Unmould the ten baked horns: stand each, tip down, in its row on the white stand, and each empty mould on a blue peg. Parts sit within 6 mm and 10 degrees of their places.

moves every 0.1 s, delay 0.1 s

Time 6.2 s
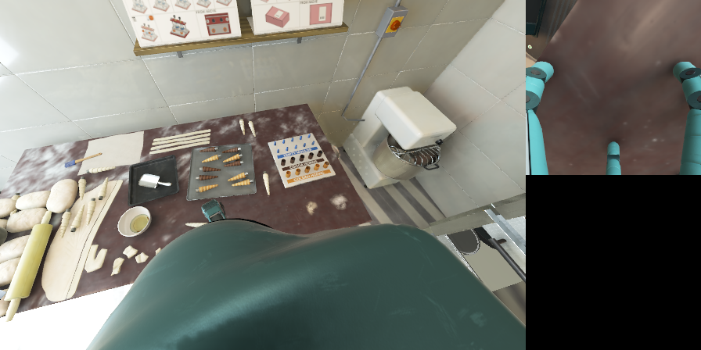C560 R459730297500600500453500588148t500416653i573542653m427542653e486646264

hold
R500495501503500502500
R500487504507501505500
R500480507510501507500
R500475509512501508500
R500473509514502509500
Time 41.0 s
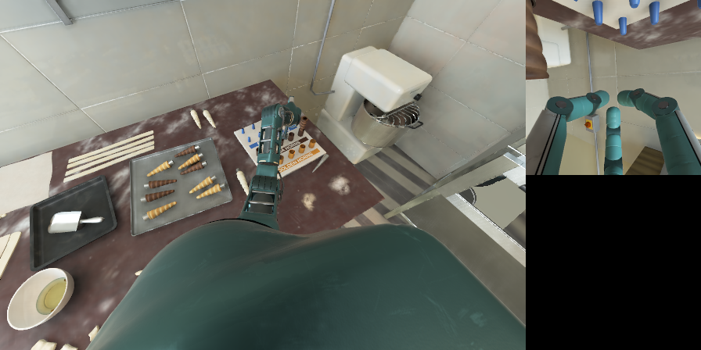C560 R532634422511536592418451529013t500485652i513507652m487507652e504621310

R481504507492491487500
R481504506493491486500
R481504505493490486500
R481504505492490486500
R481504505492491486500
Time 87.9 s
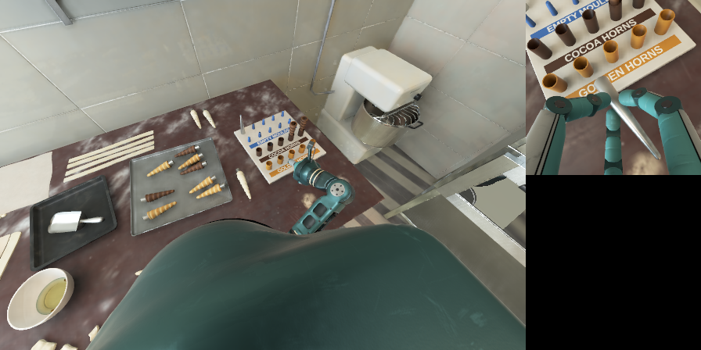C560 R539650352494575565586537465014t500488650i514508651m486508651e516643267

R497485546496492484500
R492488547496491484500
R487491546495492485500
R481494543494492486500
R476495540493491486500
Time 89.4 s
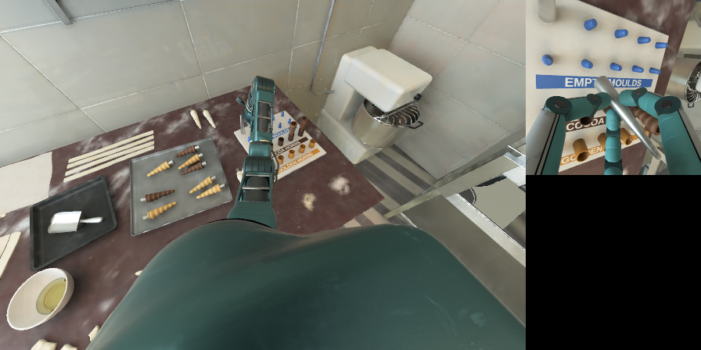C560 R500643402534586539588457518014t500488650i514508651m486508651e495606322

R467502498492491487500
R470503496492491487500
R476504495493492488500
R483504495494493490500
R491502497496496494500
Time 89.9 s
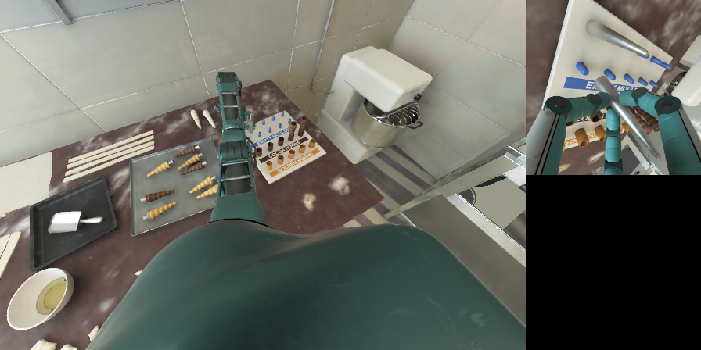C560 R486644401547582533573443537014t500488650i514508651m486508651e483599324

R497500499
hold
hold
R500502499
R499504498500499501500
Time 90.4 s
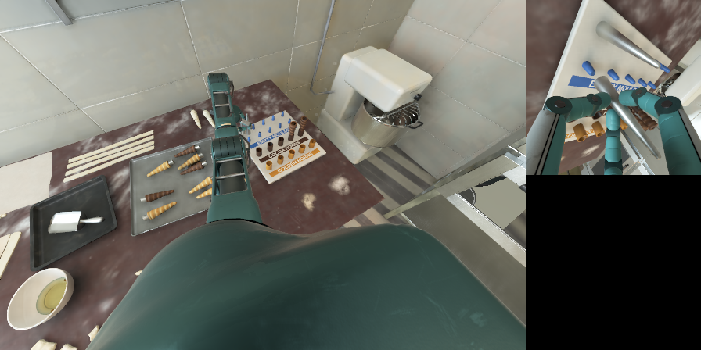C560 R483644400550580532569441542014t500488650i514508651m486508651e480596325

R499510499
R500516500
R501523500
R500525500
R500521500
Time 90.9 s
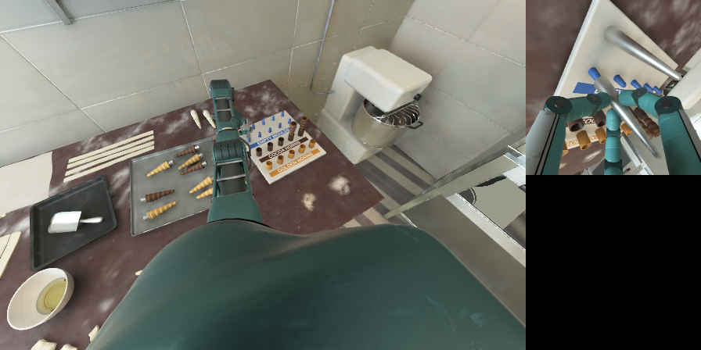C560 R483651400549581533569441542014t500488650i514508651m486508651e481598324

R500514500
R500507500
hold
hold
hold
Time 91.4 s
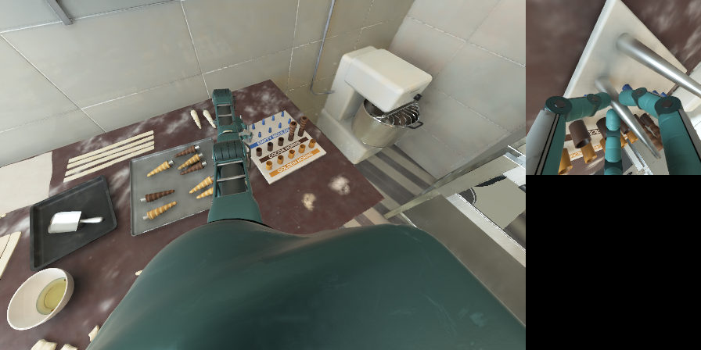C560 R483658400549581533569441542014t500488650i514508651m486508651e481598324

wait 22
Rt500496501i497499499m502499499
Rt500491502i503502500m497502500
Rt500489502i506504501m494504501
Ri506504501m494504501
hold
R498498499
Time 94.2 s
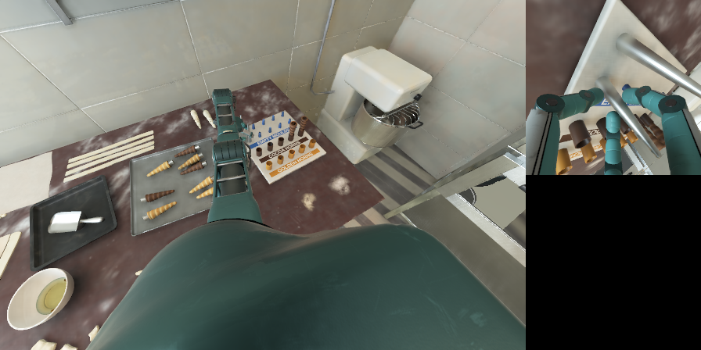C560 R483658400549581533569441542029t500477652i519511652m481511652e481598324

R492491495
R485483490t500496500i503502500m497502500
R481476488500501501500t500490500i508505500m492505500
R480475486499504503500t500489500i510506500m491505500
R475481484497507508500m493504500
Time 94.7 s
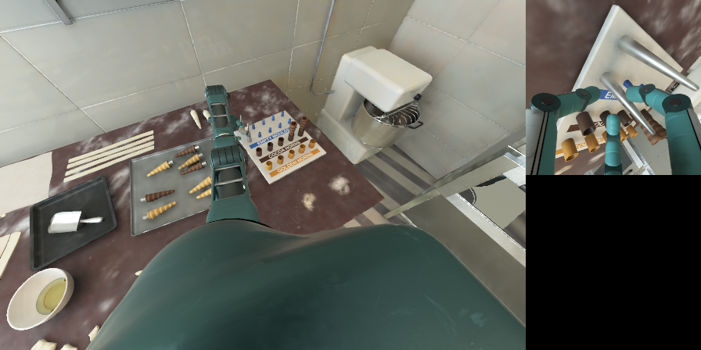C560 R477650396548582532570442541044t500469652i526515652m474515652e477602321

R471489482495509512500i504502500
R468496481494509513500
R465501480494510514500
R464505478494511514500
R463505477495510514500
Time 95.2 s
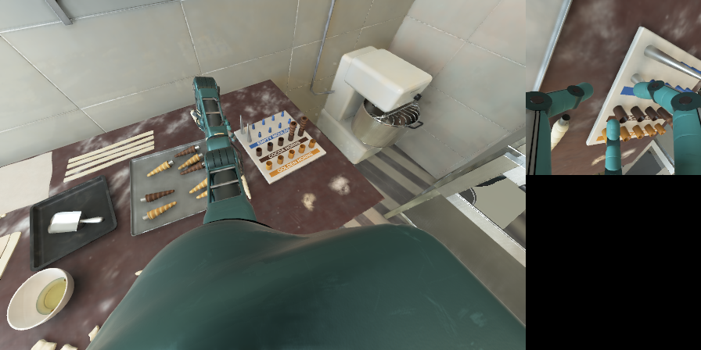C560 R462646387535592519585461534056t500464652i531518653m469518652e475603320

R464505477495510514500
R464506478494510515500
R465507478494510515500
R466507478494510514500
R467508479494510514500
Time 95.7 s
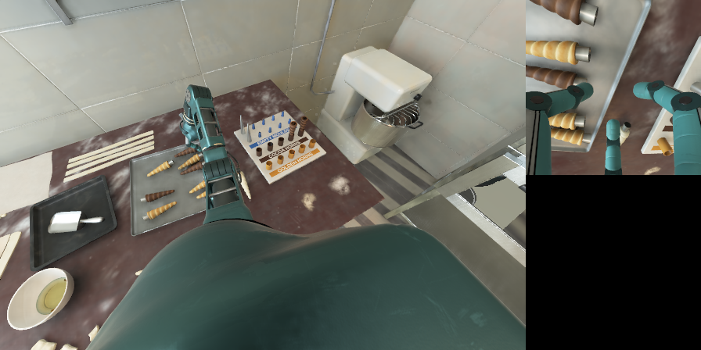C560 R440650373509600503598490517056t500464652i531518653m469518652e473611314

R471510481494510514500
R478513484494509513500
R485512488496507510500
R492508494498504506500
hold
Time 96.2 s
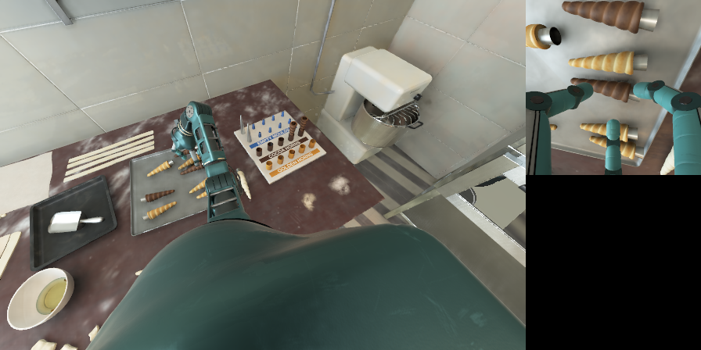C560 R427655364489599494599512502056t500464652i531518653m469518652e474618309

hold
R501501501
R501509501
R501518501500501500500
R501522501
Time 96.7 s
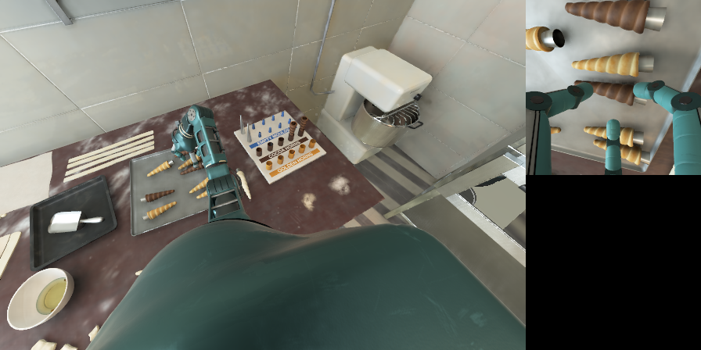C560 R426657364486599494599514501056t500464652i531518653m469518652e474619308

R501521501
R501519500
R500515500t500502500i498499500m502499500
R500508499t500504500i496497500m504498500
R500503499
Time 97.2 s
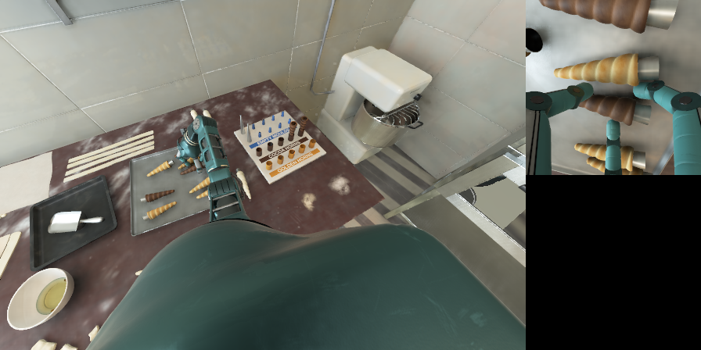C560 R427668364486599494599514500053t500465652i530518652m470517652e475621306

R501501499t500504500i496498500m504498500
R501501499t500501500i497498499m503498499
Rt500505499i493496498m507496498
Rt500508498i489494496m511494496
Rt500508498
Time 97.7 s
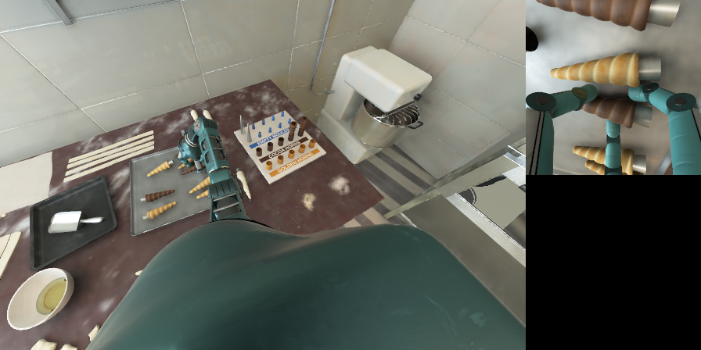C560 R427669364486599494599514500042t500470652i525515652m475515652e475622306

Rt500506498i491495497m510494496
Rm511494496
Ri494497498
hold
hold
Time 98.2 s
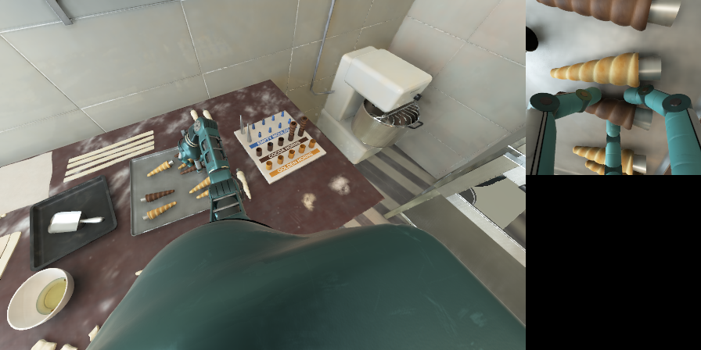C560 R427669364486599494599514500034t500474651i521512651m476514651e475622306

R500488499
R501476500500500499500i494498498
R504471504503500496500i494498498
R508471507506500492500i494498498
R515474510508500488500i494498498
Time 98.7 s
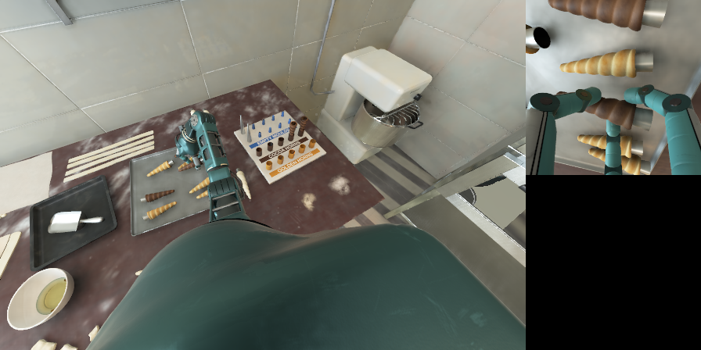C560 R428661365489599496599511500034t500475651i521512651m476514651e474620307

R521477513509501486500i494498498
R526480516510501485500i494498498
R529483516510501484500i494498498
R531486516510501484500i494499498m510494496
R532488515510501484500i493499498
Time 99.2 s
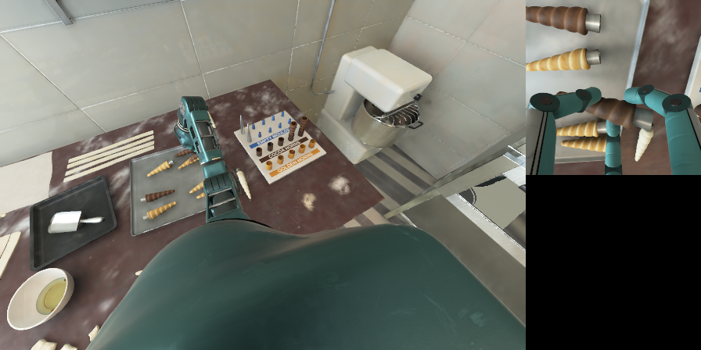C560 R442648373517598514599483498034t500475651i521512651m477514651e472617309

R533490514509501483500i493499498
R533492512509501483500i493499498
R533492511509502483500i493499498
R534493509508502483500i493499498
R534494507507502483500i493499498
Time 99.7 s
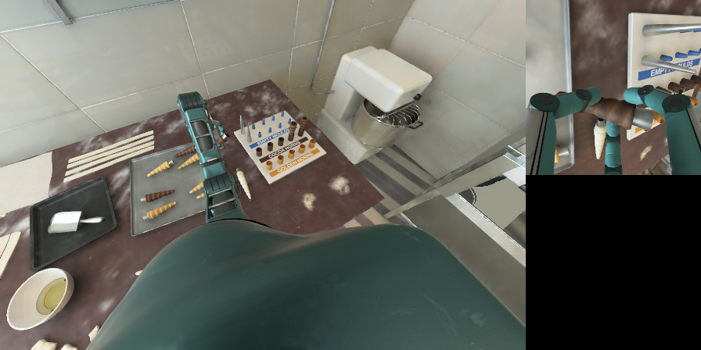C560 R459643380542586528590458492034t500475651i520512651m477514651e472618308

R534494505507502483500i493500498m511493496
R534494504507501482500i493500498m511493496
R534493503506501482500i493500498
R534493501505502482500i493500498
R533492499505502482500i493500498
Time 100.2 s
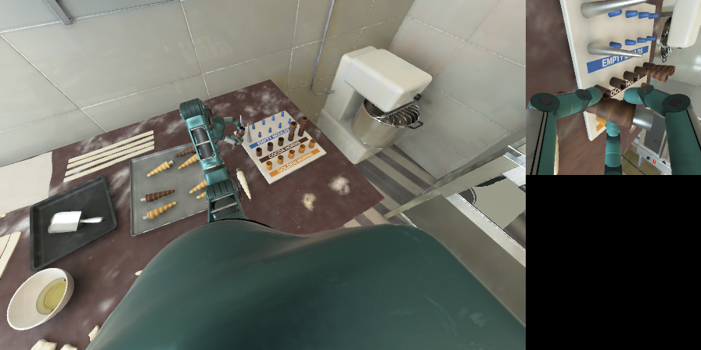C560 R478639383568564536573433483034t500475651i520512651m477513651e474622305

R531494498505502482500i493500498
R528496498505502482500i494500498
R523499497504501483500i494500498
R516502497503500486500i494500498
R508502499502500492500i493500498
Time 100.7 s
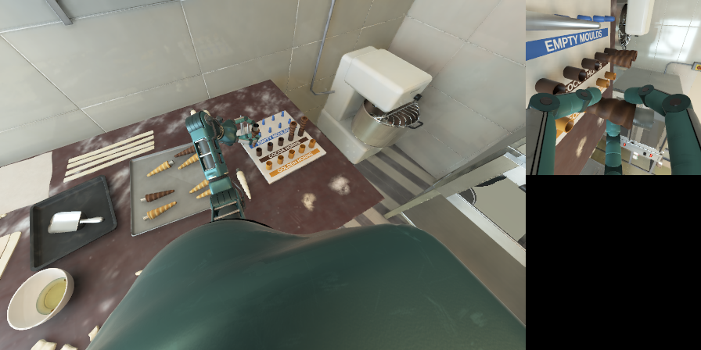C560 R495636382586534538545415474034t500475651i521512651m477513651e476628299

Rt500503499i493500498
Ri493500498m511493495
R500500500500500500500i494501498
Ri494501498
R500502499500500499500i493501499m510494496
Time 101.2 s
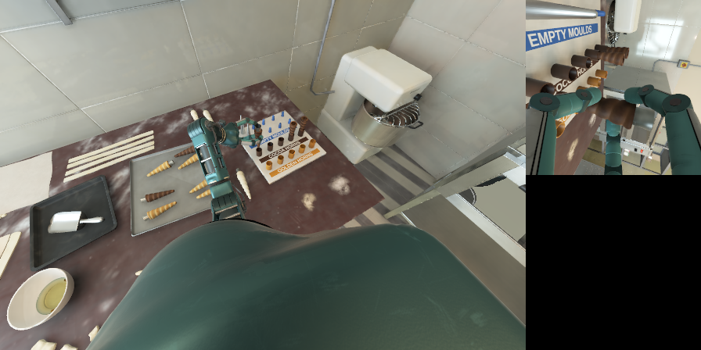C560 R497636382588529539541413473034t500475651i521512651m477513651e476629298

R501506499500500498500t499502500i493501499m510494496
R501512500i493501498m510493495
R500518500i493501498
R500523500i493501498
R500524500i493501498m510494496
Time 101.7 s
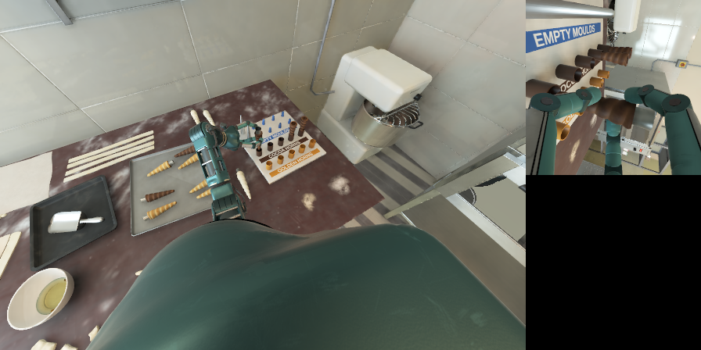C560 R497641382588527538539412473034t500474651i521512651m477513651e477630297

R500519500i493501498
R500513500i494501498
R500507500i494501498
Ri493501498
Ri493501498m510493496
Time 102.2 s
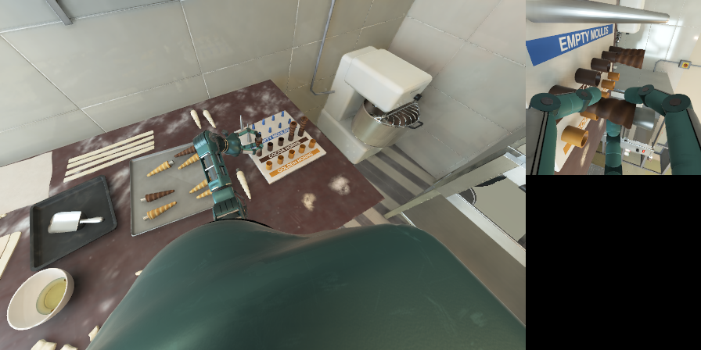C560 R497650382588527539539412473034t500474651i521512651m477513651e477631295

Ri493501498
Ri495501499m508495497
Rt500501500i498500500m503498499
Rt500499500i501500500m499500500
Rt500498500i501501500
Rt500497500i502501500m499501500
Rt500497500i502501500m499501500
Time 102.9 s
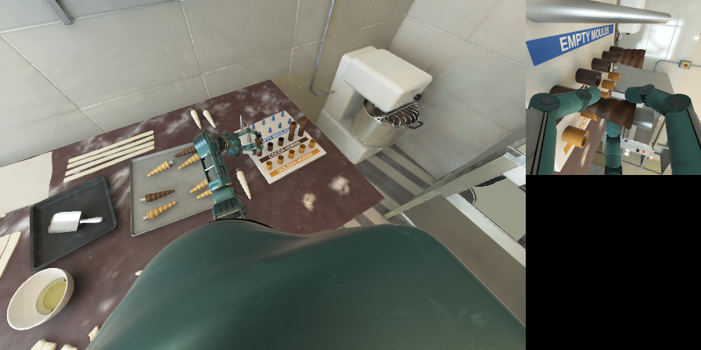C560 R497650382588527539539412473038t500473651i522513651m475514651e478631295

Rt500494500i507504500m495503500
Rt500494501i508504501m494504501
Rt500495501m495503501
Rt500497501m498501501
R498499499i502501500
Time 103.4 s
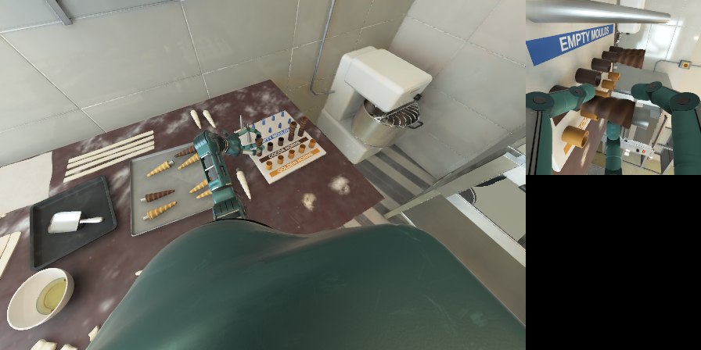C560 R497650382588527539539412473052t500466652i529517652m469518652e478631295

R491493496t500499500
R483486493t500503500i498499500m503499500
R481479491502500502500t500505500i496498500m505497500
R483477491505500504500t500505500
R490479493510501507500t500503500i496498500m504498500
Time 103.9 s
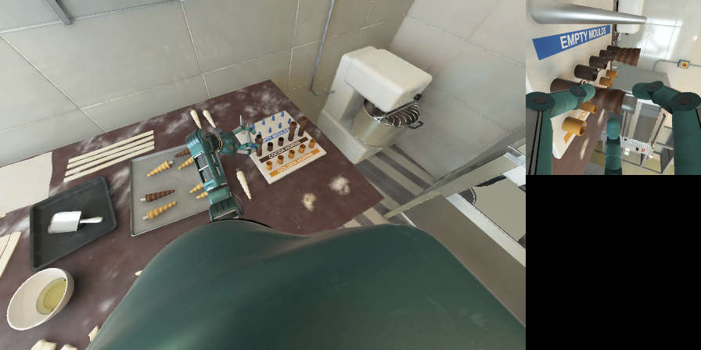C560 R491644379588528539540413472050t500467652i529517652m471517653e475631294

R498485495513501509500t500503499i496498499m504497498
R502489496514501511500t500501500i499499500m501499500
R503492496514501511500
R503494497514502511500i500500501
R505496498514502511500
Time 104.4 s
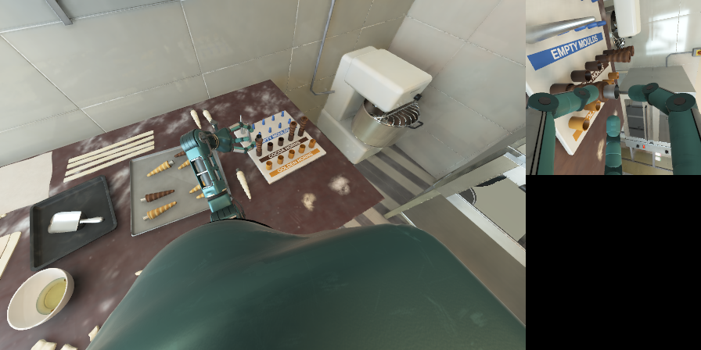C560 R489637376583534545554430454042t500471652i526515652m475514652e476634289

R509498501514501511500
R514500505512501510500
R516503508508501506500
R515503509504500503500
R510503506
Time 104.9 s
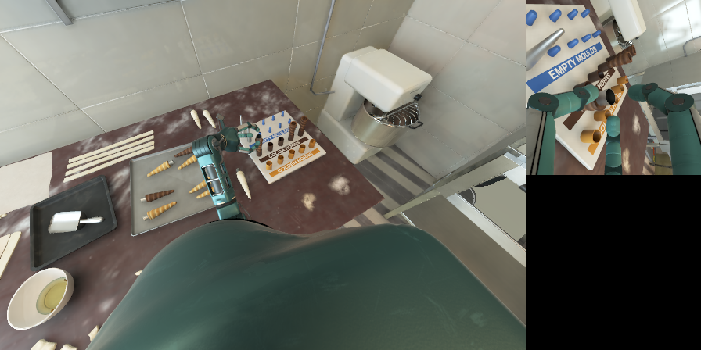C560 R494636378578538550563452439042t500471652i525515653m475515653e482638285

hold
hold
hold
R501501501t500505500i495497500m505497500
R503503502t500511500i490494500m510494500
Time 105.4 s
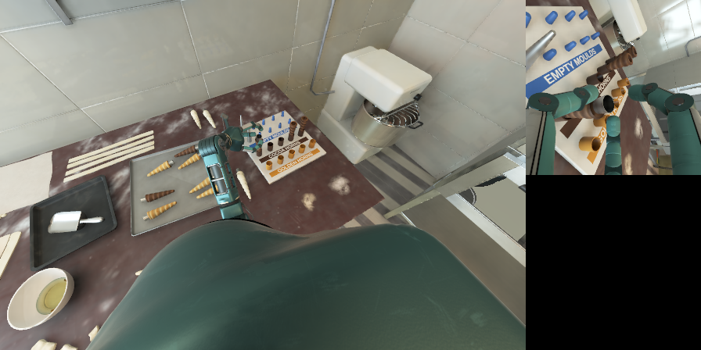C560 R497637380577538551564453439041t500471652i525515653m475515653e483638285

R502502502501501500500t500507500i495497500m505497500
Rt500504499i494496498m506497498
R500499500500500500500t500506497i491495495m509495495
R500500500t500508496i489494494m511493494
R500500500m510494496
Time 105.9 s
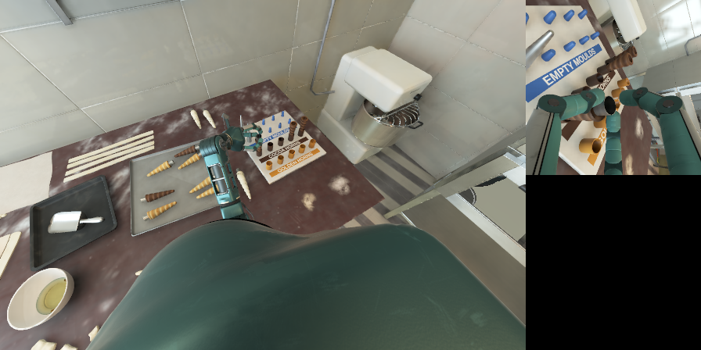C560 R498637380577538551563454438021t500479652i513508650m483510652e484638285

Rt500508497i496498499
hold
hold
R500490500
R500478500
